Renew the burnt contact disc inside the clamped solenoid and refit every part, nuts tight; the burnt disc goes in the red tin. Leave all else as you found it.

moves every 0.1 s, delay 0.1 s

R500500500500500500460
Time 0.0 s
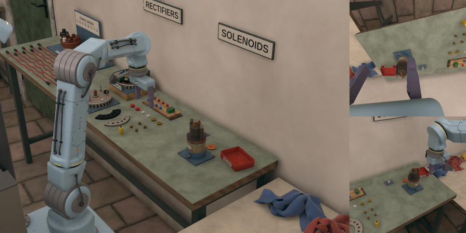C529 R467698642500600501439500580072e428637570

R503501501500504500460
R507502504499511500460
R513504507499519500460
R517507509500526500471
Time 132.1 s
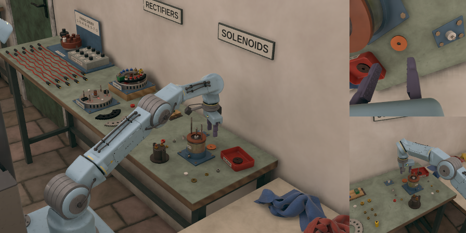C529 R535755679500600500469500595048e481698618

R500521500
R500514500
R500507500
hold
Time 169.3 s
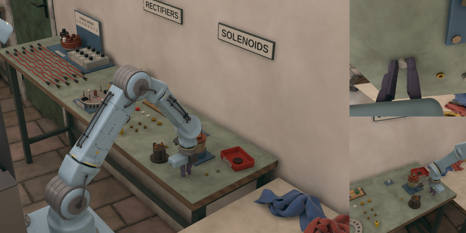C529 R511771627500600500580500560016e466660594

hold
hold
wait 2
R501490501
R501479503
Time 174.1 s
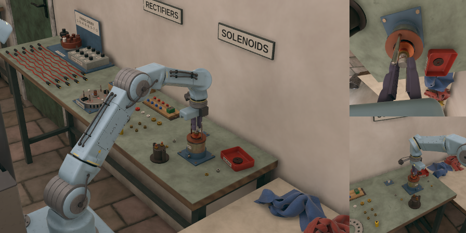C529 R522739660500600500580500561015e465667605

R500499500
R500498500
hold
hold
R500500500
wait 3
R500500500500500500540
R500500500500500500540
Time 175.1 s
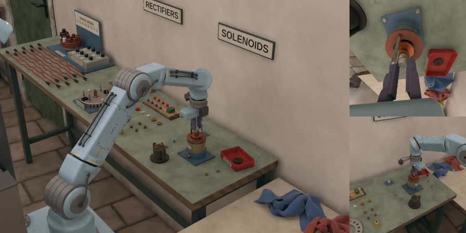C529 R522739660500600500580500561015e465667605

R500500500500500500540
R500500500500500500540
R500500500500500500529
hold
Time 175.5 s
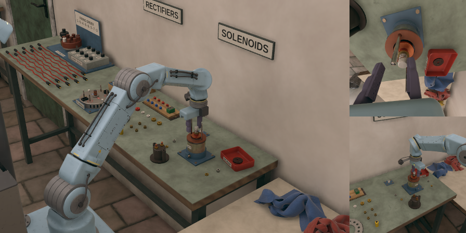C529 R522739660500600500580500561049e465667605

hold
hold
R500496500
R501485501
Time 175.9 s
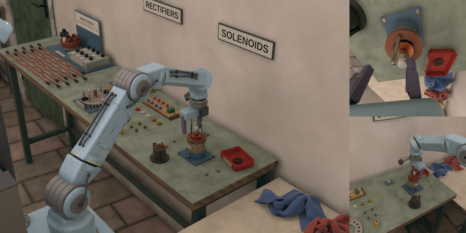C529 R522739660500600500580500561064e465667605

R499474502
R493468502
R484472500
R472487499
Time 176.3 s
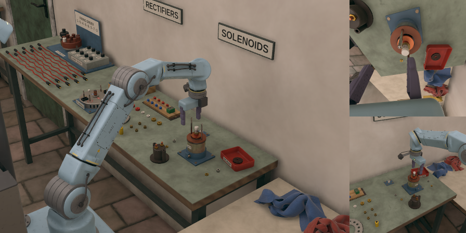C529 R520728660500600500579500561064e463664604

R463505498
R458521498
R459531498
R460537499
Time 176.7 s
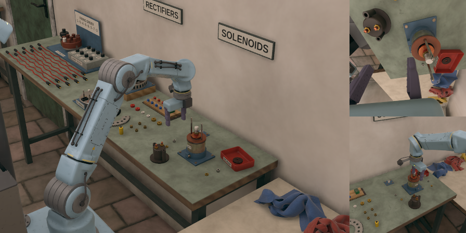C529 R504732660500600500580500561064e454657601

R466536499
R475529499
R484523499
R492516500
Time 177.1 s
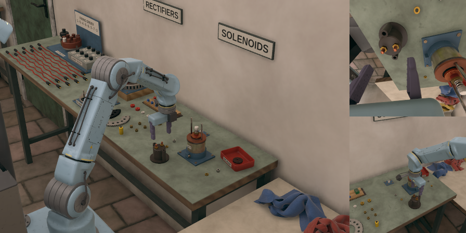C529 R491746660500600500580500560064e448655602

R498509500
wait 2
R500500499
hold
R500504500
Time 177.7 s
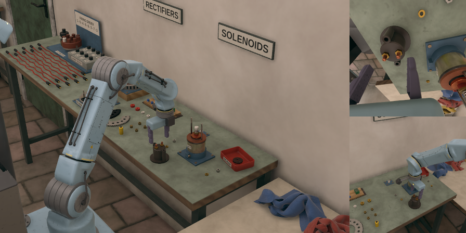C529 R490749659500600500580500561064e448656603

R500513500
R500522500
R500528500
R500527500
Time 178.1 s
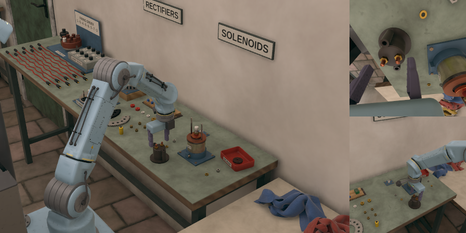C529 R489755659500600500580500561064e449658605

R499520500
R499511499
R497506498
R497504497
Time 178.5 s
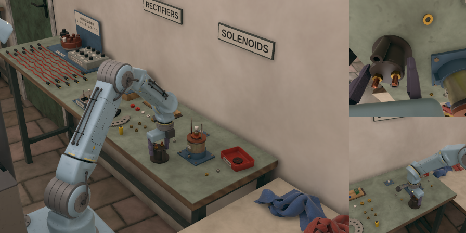C529 R489763659500600500580500561064e451661608

hold
hold
R500500500500500500481
hold
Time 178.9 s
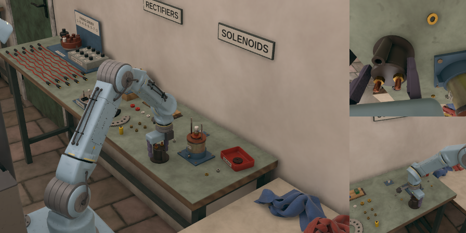C529 R489764659500600500580500561064e451661608

R499500500
hold
hold
hold
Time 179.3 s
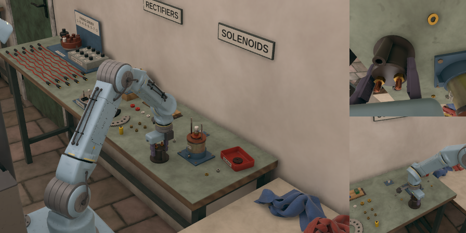C529 R488765659500600500580500561051e451661608

R500489500500500500490
R501477500
R503463500
R507455501e496487483
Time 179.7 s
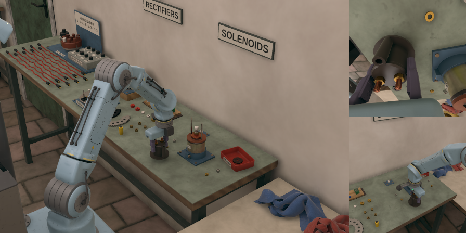C529 R488758659500600500580500561050e450659606

R511451501
R516451501
R521454503
R528456504
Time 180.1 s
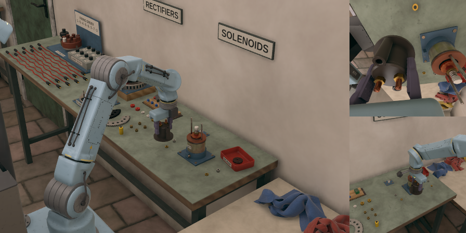C529 R494737659500600500579500561050e448654600

R534461504
R538467505
R542476505
R545483505
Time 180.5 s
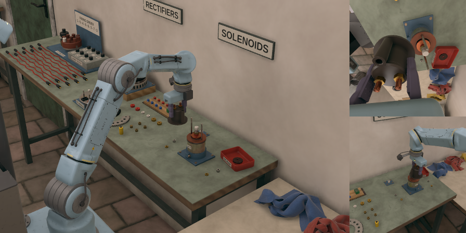C529 R509721661500600500579500561050e453657600

R540495505
R530505504
R517510502
R507510501
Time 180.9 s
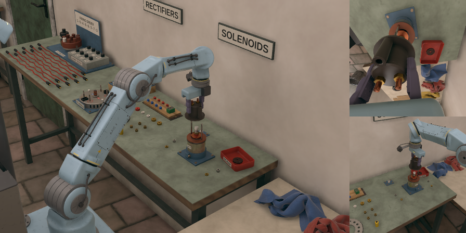C529 R524720662500600500579500561050e465667605

R501506501
hold
hold
hold
R500500499
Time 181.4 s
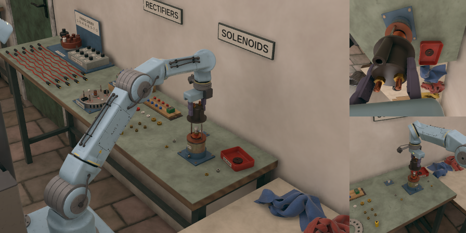C529 R525722662500600500579500561050e466668606

R500501499
R500503499500501500500
R500504500
R500504500
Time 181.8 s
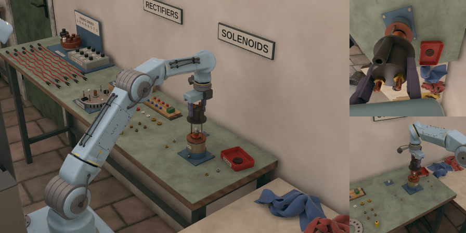C529 R525723662500600500580500560050e466668606

R500504500
R500504500
R499504500
R499503500
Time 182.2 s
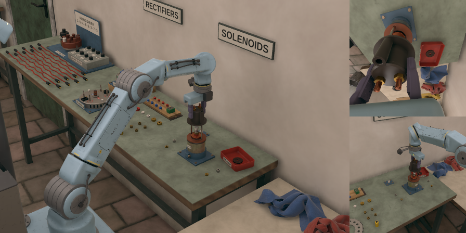C529 R525725662500600500580499560050e466668606

hold
hold
R500507500
R500515500
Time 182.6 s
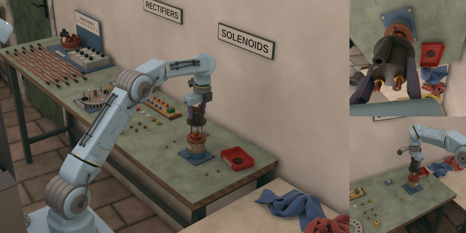C529 R525726662500600500580499560050e466668606

R500520500
R500521499
R500521499
R500520500
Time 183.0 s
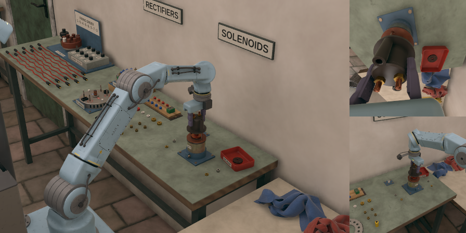C529 R525734662500600500580500560050e466669607

R500516500
R500511500
R500508500
R500506500
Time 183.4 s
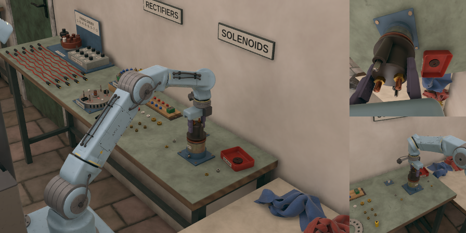C529 R525741662500600500580499560050e467671607

R500504500
hold
hold
R500500500500500500511
hold
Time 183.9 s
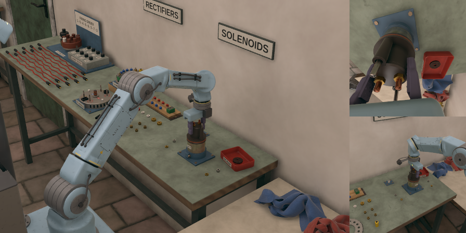C529 R525742662500600500580500560050e468671608

hold
hold
R501495500
R502487502
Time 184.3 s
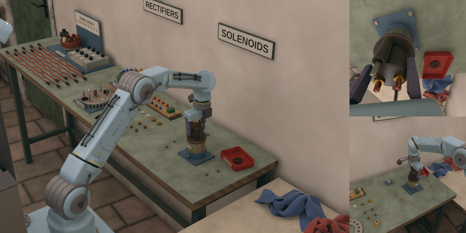C529 R525742662500600500580500560062e468671608

R502475501500496500500
R500466499500489500500
R499463491500482500500
R500468481500478501500
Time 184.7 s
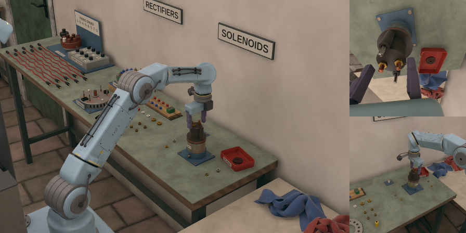C529 R526733662500600500575500566062e467670607

R502479470500474501500
R503494462500471500500
R503509461500470500500
R503520463500469500500e504487472
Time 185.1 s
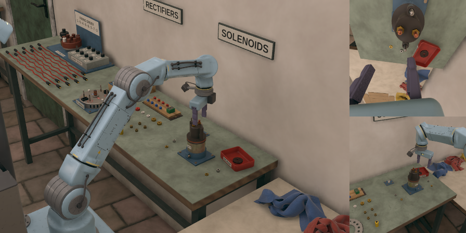C529 R526723650500600500545500589062e466661596

R502529467500469500500e507492475
R501534471500469500500
R500538477500469500500
R500542480499469500500
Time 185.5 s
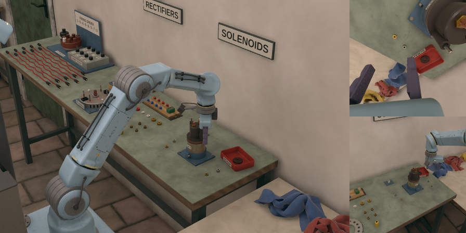C529 R527735636500600501500499600062e468657586

R501543483499470500500
R501544487500472500500
R500539491500477500500
R499529496500484500500
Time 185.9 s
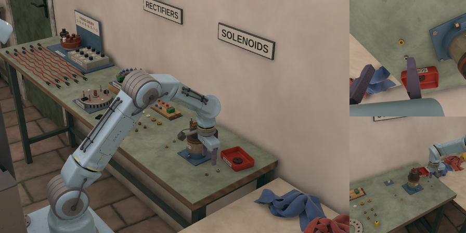C529 R527754628500600500456500590062e475661582

R500519498500491500500
R500513499500496500500
R500507500
R500503500500500500500
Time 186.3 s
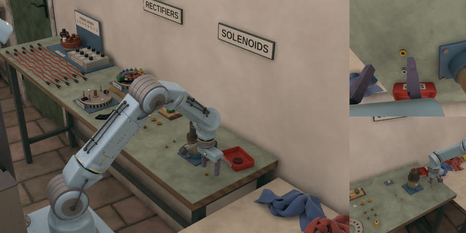C529 R527764627500600500441500581062e479664582

R500501500
hold
hold
R500505500500500500461
